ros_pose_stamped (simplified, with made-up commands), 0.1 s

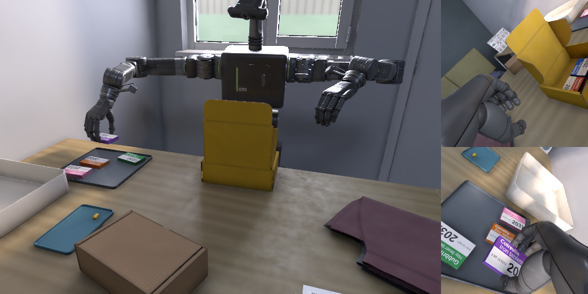R 505 -497 888, 0 0 -100, 98 -22 0, 51, tips 15 14 124, 21 80 126, 4 79 126, -13 78 122, -28 76 109. L 493 282 1003, 27 -20 -94, -75 57 -34, 26, tips 15 -27 124, 21 -67 125, 4 -68 125, -12 -68 122, -28 -70 109. Base. Camera 1480 177 1321, -89 -21 -40, -23 97 0
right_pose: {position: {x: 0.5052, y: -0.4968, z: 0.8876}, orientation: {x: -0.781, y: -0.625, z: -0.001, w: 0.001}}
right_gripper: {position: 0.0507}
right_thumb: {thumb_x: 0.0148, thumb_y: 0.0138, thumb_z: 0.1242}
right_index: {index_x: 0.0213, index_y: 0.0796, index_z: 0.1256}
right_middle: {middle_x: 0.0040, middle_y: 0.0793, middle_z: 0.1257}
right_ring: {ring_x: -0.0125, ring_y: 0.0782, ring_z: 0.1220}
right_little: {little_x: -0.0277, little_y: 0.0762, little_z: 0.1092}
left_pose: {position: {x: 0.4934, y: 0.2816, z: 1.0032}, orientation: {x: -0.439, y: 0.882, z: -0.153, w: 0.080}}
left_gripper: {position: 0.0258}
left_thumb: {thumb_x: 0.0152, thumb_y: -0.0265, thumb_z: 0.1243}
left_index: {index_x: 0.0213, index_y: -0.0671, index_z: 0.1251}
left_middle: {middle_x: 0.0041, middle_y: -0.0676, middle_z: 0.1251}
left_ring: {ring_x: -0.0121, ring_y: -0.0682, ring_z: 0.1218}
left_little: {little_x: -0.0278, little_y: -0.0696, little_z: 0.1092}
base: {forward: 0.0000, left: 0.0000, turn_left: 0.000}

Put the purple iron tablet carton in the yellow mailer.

right_pose: {position: {x: 0.5039, y: -0.4901, z: 0.8937}, orientation: {x: -0.780, y: -0.626, z: 0.000, w: 0.002}}
right_gripper: {position: 0.0360}
right_thumb: {thumb_x: 0.0151, thumb_y: 0.0224, thumb_z: 0.1237}
right_index: {index_x: 0.0212, index_y: 0.0750, index_z: 0.1253}
right_middle: {middle_x: 0.0041, middle_y: 0.0763, middle_z: 0.1252}
right_ring: {ring_x: -0.0125, ring_y: 0.0769, ring_z: 0.1218}
right_little: {little_x: -0.0276, little_y: 0.0768, little_z: 0.1092}
left_pose: {position: {x: 0.4932, y: 0.2817, z: 1.0030}, orientation: {x: -0.439, y: 0.882, z: -0.153, w: 0.079}}
left_gripper: {position: 0.0263}
left_thumb: {thumb_x: 0.0152, thumb_y: -0.0269, thumb_z: 0.1242}
left_index: {index_x: 0.0212, index_y: -0.0674, index_z: 0.1256}
left_middle: {middle_x: 0.0043, middle_y: -0.0670, middle_z: 0.1252}
left_ring: {ring_x: -0.0120, ring_y: -0.0684, ring_z: 0.1218}
left_little: {little_x: -0.0278, little_y: -0.0694, little_z: 0.1092}
base: {forward: 0.0001, left: -0.0002, turn_left: 0.000}
